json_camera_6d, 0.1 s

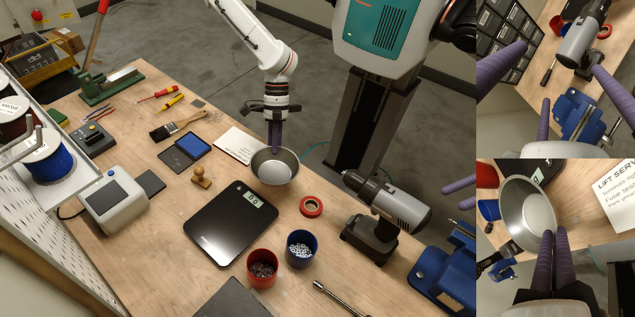R 105 -26 901, 0 94 33, -83 -18 53, 9. L 420 100 582, -80 48 36, 5 -54 84, 116. Camera 771, -4 -64 -77
{"right": {"position": [0.105, -0.026, 0.901], "rotation": [-0.561, 0.274, -0.781, -0.828, -0.182, 0.531], "gripper": 0.009}, "left": {"position": [0.420, 0.100, 0.582], "rotation": [-0.601, -0.689, -0.406, 0.052, -0.540, 0.840], "gripper": 0.116}}

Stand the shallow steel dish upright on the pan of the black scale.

{"right": {"position": [0.100, -0.023, 0.898], "rotation": [-0.564, 0.273, -0.779, -0.825, -0.185, 0.533], "gripper": 0.000}, "left": {"position": [0.420, 0.100, 0.582], "rotation": [-0.601, -0.689, -0.405, 0.052, -0.539, 0.841], "gripper": 0.116}}
